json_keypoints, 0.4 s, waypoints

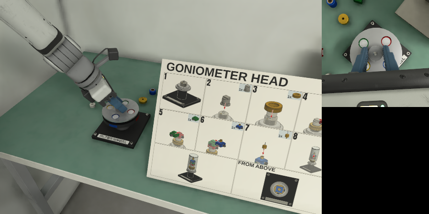R 542 -141 92, 35 -38 -86, -73 -69 1, 29. Base. Camera 54 -404 527, 75 21 -63, 27 -96 0
{"arm": {"points": [500.0, -95.2, 195.1, 560.1, -123.9, 92.3, 524.4, -157.6, 92.6]}, "base": [0.0, 0.0, 0.000]}

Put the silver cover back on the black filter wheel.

{"arm": {"points": [500.0, -95.3, 193.9, 565.0, -119.4, 91.2, 519.8, -162.1, 91.4]}}
